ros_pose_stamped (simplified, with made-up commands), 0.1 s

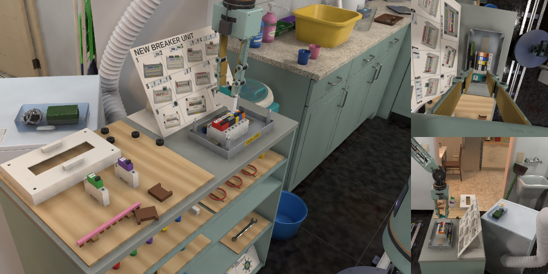R 691 187 1024, 1 2 -100, -100 0 -1, 43. Base. Camera 85 1038 1511, 52 -65 -55, -75 -65 6
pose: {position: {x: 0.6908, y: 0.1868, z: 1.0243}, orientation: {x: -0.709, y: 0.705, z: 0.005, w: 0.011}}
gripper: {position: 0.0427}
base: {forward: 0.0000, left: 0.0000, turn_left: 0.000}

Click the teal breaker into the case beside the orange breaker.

pose: {position: {x: 0.6836, y: 0.1329, z: 1.0169}, orientation: {x: -0.708, y: 0.706, z: 0.000, w: 0.002}}
gripper: {position: 0.0310}
base: {forward: 0.0000, left: -0.0002, turn_left: 0.000}
